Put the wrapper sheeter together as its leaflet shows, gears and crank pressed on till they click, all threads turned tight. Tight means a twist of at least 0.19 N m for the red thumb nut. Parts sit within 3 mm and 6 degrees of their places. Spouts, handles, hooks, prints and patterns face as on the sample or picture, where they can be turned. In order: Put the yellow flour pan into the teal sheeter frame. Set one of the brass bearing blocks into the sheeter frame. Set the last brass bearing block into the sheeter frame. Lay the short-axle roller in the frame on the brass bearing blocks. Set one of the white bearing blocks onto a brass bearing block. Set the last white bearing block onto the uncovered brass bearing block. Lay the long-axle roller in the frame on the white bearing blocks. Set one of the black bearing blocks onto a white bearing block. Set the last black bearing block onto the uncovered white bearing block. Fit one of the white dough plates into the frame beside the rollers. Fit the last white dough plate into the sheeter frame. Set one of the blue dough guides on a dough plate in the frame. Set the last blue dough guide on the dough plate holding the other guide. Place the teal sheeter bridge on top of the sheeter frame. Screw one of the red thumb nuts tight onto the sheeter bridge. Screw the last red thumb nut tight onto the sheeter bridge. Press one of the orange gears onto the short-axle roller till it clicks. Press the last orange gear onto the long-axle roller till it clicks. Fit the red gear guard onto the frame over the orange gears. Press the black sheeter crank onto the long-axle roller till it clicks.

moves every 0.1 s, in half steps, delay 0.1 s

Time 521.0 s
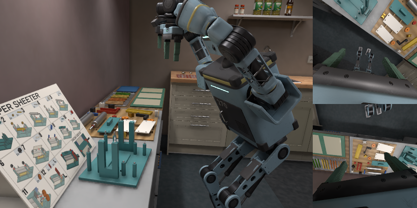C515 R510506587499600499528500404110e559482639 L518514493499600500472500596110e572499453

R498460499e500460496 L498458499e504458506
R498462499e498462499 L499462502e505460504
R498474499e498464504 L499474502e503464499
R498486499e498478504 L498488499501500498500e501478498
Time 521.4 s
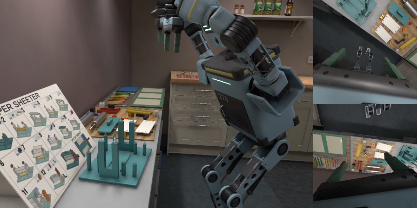C515 R509498587499600499528500404110e559473638 L518506493499600500472500596110e573490454

R498498499501500498500 L497498496
hold
hold
hold
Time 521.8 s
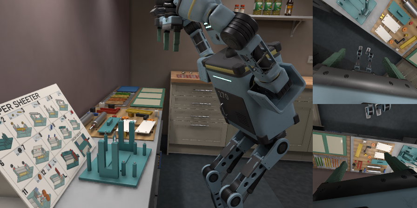C515 R509497587500600500528500404110e558470639 L517506492500600500472500596110e573487454

L502498501
B501501500
B503503501
B507506502
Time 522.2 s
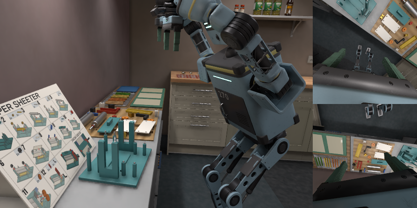C515 R509497587500600500528500404110e558470638 L517505492500600500472500596110e573487453

B511510503
B515515504
B518518505
L499500497 B521521506
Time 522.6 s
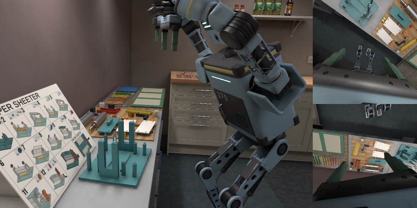C515 R505497580500600500529500404110e555470633 L514505485500600500471500596110e571487448

B525524507
B528527508
B530530509
B532532510
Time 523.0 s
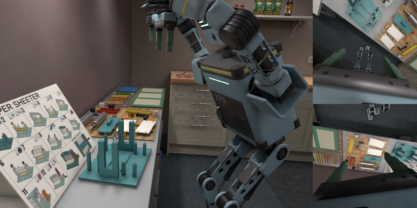C515 R495497560500600500532500405110e543470614 L507505466500600500468500595110e564487429

B534534510
B536535510
B538537511
B539538511
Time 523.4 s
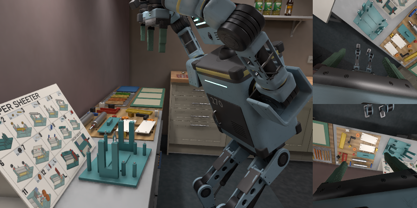C515 R486497540500600500534500406110e534470597 L501505446500600500466500594110e560487414

B540539511
B540539511
B540539512
B539539512
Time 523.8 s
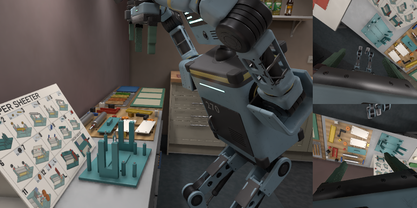C515 R475497514500600500537500407110e521470573 L493505421500600500462500593110e553487390

B538538511
B537537510
B536535510
B534533510
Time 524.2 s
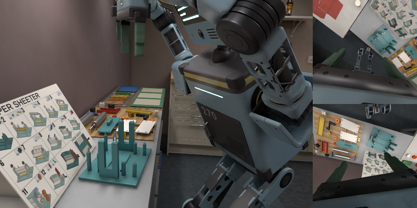C515 R465497488500600500541500409110e509470548 L486505395500600500459499591110e547487367

B532531509
B530529508
B527526508
B523523507
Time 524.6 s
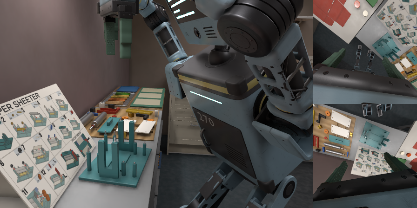C515 R457497464500600500543500410110e498470523 L480506373500600500457499590110e542487344

B520520506
B517516505
B513513504
B509509503
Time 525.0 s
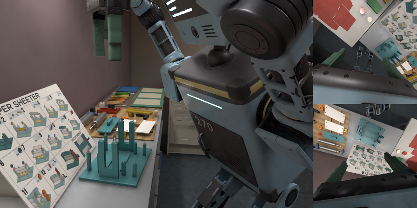C515 R453497452500600500545500411110e493470512 L478506361500600500455499589110e540487333

B506505501
hold
hold
hold
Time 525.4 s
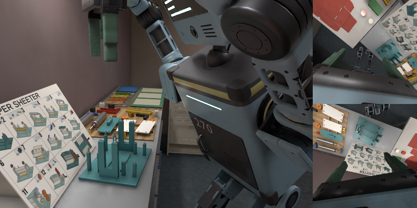C515 R453497451500600500545500411110e492470510 L477505359500600500455500589110e539487331

hold
hold
hold
hold
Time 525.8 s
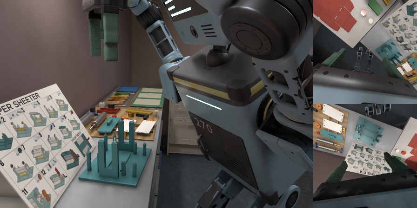C515 R453497451500600500545500411110e492470510 L478505359500600500455500589110e539487331

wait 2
R498500499
R496502500499500502500
R489504499500502504500
R485504499498502508500
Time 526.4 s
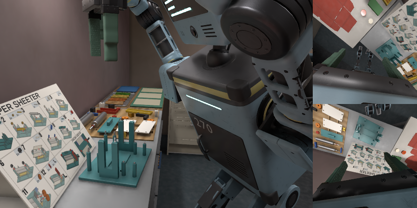C515 R452497451499600499545500411110e492470510 L478505359500600500455500589110e539487331

R481504498498502510500
R477506498497502512500
R470508497498502514500
R463506498497502516500
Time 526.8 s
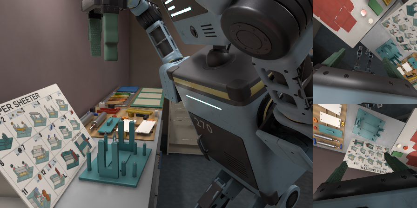C515 R447499450491600498543502410110e492471511 L478505359500600500455500589110e539487331

R459506498495502520500
R456506499496502522500
R452504499497502525500
R447502499496500527500
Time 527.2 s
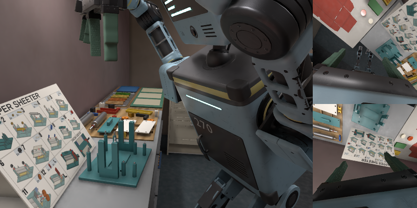C515 R437500450474596496541507409110e492472513 L478505359500600500455500589110e539487331

R443500499495498529500
R440498500496498531500e505500509
R437494501497498534500
R437488501496496536500
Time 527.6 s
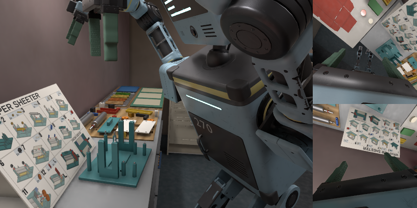C515 R425500450455589493540513409110e492472514 L478505359500600500455500589110e539487331

R437484501497494539500
R442480506497492539500
R446476507500492538500
R451472510500494538500
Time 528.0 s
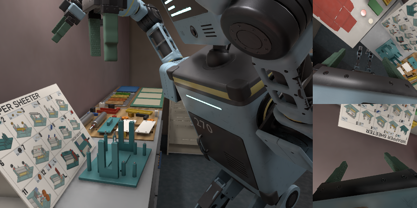C515 R412496451433573489539522411110e492473517 L478505359500600500455500589110e539487331

R455466510500494538500
R461464513500494538500e499516526
R467462513500492538500e497520530
R473460511500492538500e499520530
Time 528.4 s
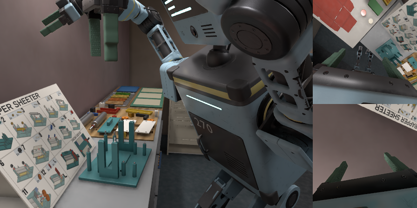C515 R403489453416552486535533413110e493476522 L478505359500600500455499589110e539487331

R479456508500492538500
R485456504499488539500
R493456501502486538500
R498456499502484538500
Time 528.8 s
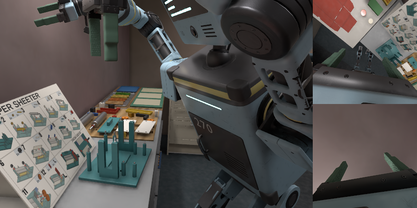C515 R399480455406526479531543415110e493480528 L478505359500600500455499589110e539487331

R505456494502482538500
R514460489504482537500
R522460486506480538500e502524528
R529462485506478538500e505524527
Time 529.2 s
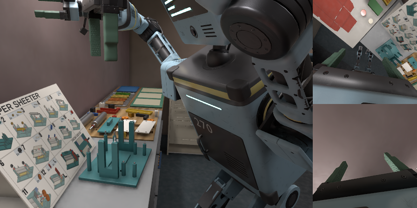C515 R400470453406499467528554421110e492485535 L478505359500600500455500589110e539487331

R535464486506480538500e504526529
R540466490509480537500e504526529
R542470491517482539500e509524528
R541480497529486542500e518516526
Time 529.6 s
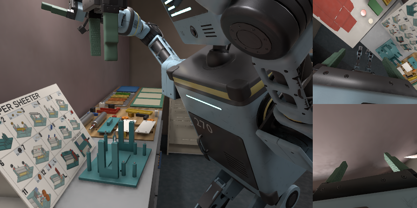C515 R408462450416476452522566429110e494490541 L478505359500600500455500589110e539487331

R530498507542494542500e533504524
R514512522551502537500e542492518
R502522534554508530500
R494526546554512526500
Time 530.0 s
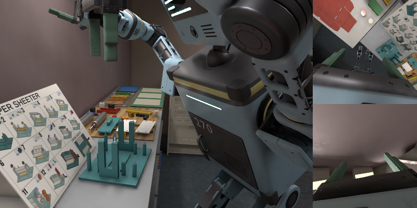C515 R414463453425471440501590456110e500491546 L478505359500600500455500589110e539487331

R491530556553514523500
R493534567553514523500
R493538576552514520500
R493544585550514515500
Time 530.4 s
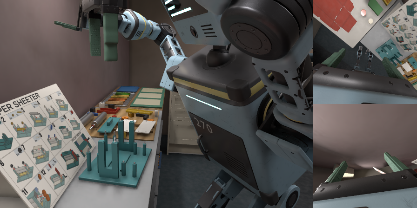C515 R412470466423483438481598496110e511490549 L478505359500600500455499589110e539487331

R496548593548514511500
R501552600547514509500
R505556606546514506500
R510560611545514503500
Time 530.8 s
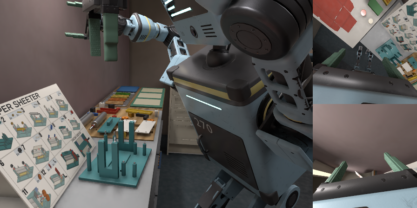C515 R412483490417500444475589537110e527492554 L478505359500600500455499589110e539487331

R513566612542512500500
R517574614539512496500
R520582616539512492500
R522590617538510489500
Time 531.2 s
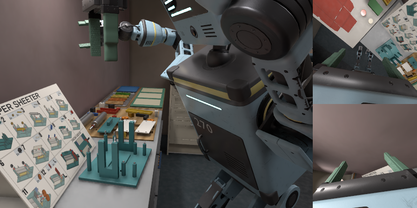C515 R416499515413517454481573565110e539497557 L478505359500600500455500589110e539487331

R523600615535508486500
R526610614535506481500
R531614612536506480500
R540616607533504478500
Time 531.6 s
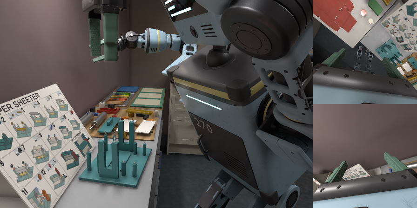C515 R421519537414536464490557581110e545501558 L478505359500600500455500589110e539487331

R550616601529502476500
R559614599527500475500e524522505
R567614596526498473500e525528507
R571614593523498469500e520534509
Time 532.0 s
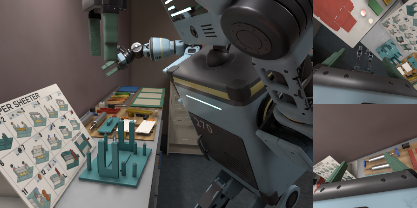C515 R433544559422557475499539592110e551505559 L478505359500600500455499589110e539487331

R568604585519502469500e517538510
R562592576514504471500e513540510
R556580564513504473500e509538509
R552574558510506474500e505536509
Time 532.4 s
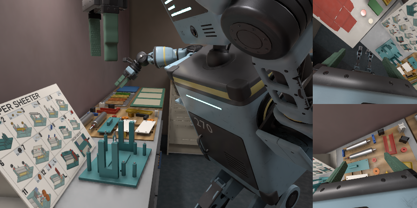C515 R447566576436575484507526596110e555514562 L478505359500600500455500589110e539487331

R550568554509506476500e506532507
R548564549509506476500e503534508
R546560544509506476500e501534507
R545554541508508477500e502532505
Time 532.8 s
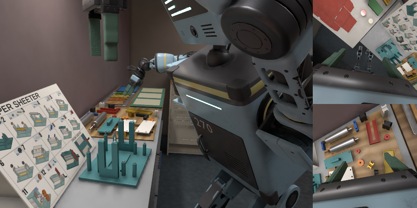C515 R458581588451587492515517597110e557522564 L478505359500600500455500589110e539487331

R543550536508508479500e500528504
R540546532507506481500e498524504
R537542529506506483500e498522504
R534536527506506483500e499518502
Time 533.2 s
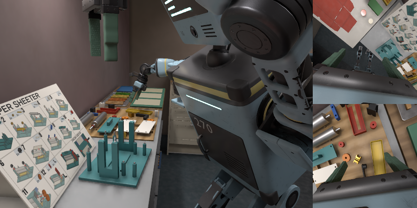C515 R468593596466594500523508597110e557530565 L478505359500600500455500589110e539487331

R529532523505504485500e496518503
R526528519504504486500e499518502
R524524516503504488500e499516502
R518520513502504490500e500510500
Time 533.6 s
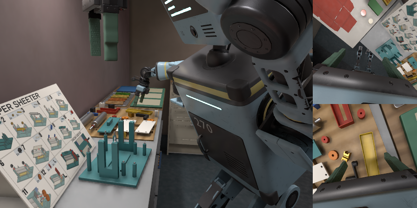C515 R474599600475597504526503596110e557533565 L478505359500600500455500589110e539487331

R515516509502502492500e497508501
R512510508503502495500e500508500
R506506505
R504504502501500498500
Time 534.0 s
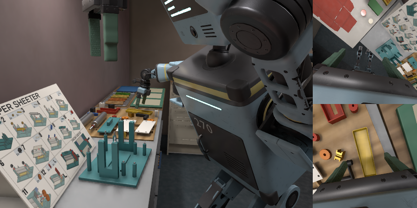C515 R477602602479598506528500596110e556535565 L478505359500600500455500589110e539487331

hold
hold
L507506494500498500500
R500498500500500500460 L517512488500496500500
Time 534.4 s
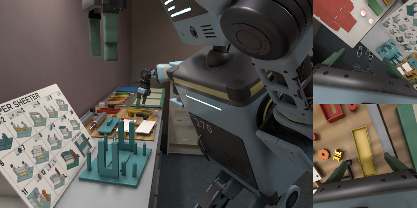C515 R477602602480598506528500596110e556535565 L478506359500600500454500589110e540487330

R500498500500500500460 L533524476500490500500
R500500500500500500460 L548534465500484500500
R501500498 L562544454500480500500
L571550447501478498500e570524427
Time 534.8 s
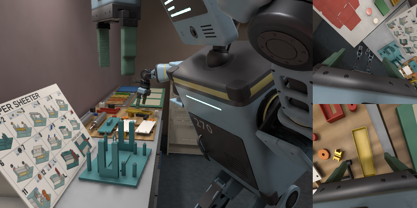C515 R477602602480598506528500596110e556535565 L488513352499600500445500584110e549491318

L577552445501478498500e577528430
R500500500500500500470 L577552445500478500500e579532436
L577554445500478500500e580538443
L574554446501478498500e581540450
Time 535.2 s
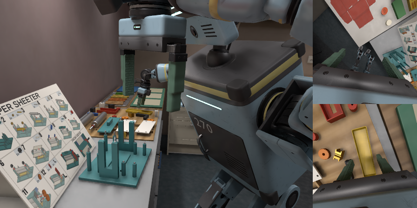C515 R477602602480598506528500596066e556535565 L502523341499600500433500575110e562496307

L575554445501476498500e583544455
L577552445500476500500e584546462
L577552445500476500500e586552468
L574552446501478498500e585556474
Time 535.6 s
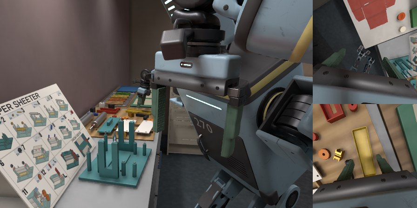C515 R477602602480598506528500596066e556535565 L519535329499600500421499561110e581506297

L574552446501478498500e586558481
L575554445500478500500e587564488
L575554445498476499500e585570494
L574552446499476497500
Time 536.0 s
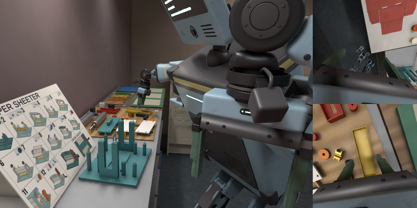C515 R477602602480598506528500596066e556535565 L535547317499600500412499547110e600519292

L567546452501480498500
L556540460500484500500
L540528470498488499500
L525518481498492499500
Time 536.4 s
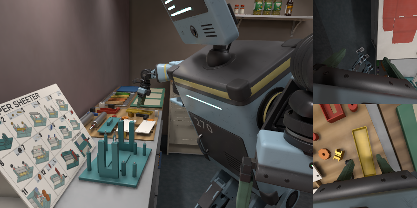C515 R477602602480598506528500596066e556535565 L550557307500600500406500533110e619533295

L511508492
hold
hold
R500510500
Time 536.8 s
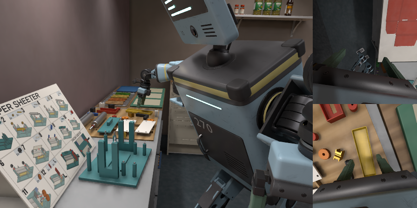C515 R477602602480598506528500596066e556535565 L551558306500600500405500531110e621534295

R499520502
R496534503
R495540502e489522504
R495534502
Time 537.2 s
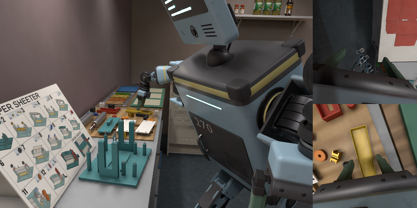C515 R476607603480598506528500596066e555536566 L551558306500600500405500531110e621534295

R495522502
R497510501 L501500498
hold
hold
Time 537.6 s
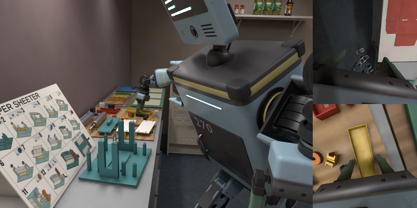C515 R476611603480598506528500596066e554539566 L551558306500600500405500531110e621534295

R500500500500500500481
hold
hold
hold
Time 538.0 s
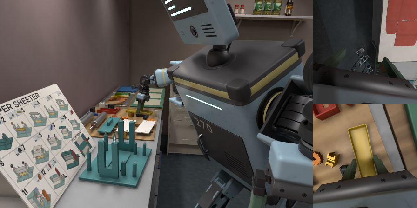C515 R476611603480598506528500596049e554539566 L551558306500600500405500531110e621534295

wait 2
R501490498
R501480494500498500500
R500470482501494498500
R498462466501490498500
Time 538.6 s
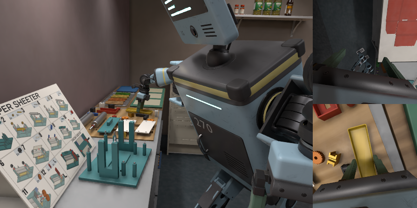C515 R476609602480598506527500596049e555537566 L551558306500600500405500531110e621534295

R497456441499482497500e519480493 L500500500
R497456421499476497500e521482492
R495458407500474496500e519480493
R497460403500472496500e514478493
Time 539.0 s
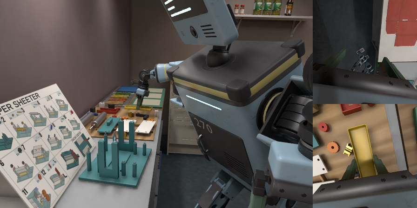C515 R475600590481598503515499599049e558534565 L551558306500600500405500531110e621535295

R496462401500470496500e509480495
R497462399499470497500e502480496
R494462400499472497500e498484499
R496462401499472497500e488488501
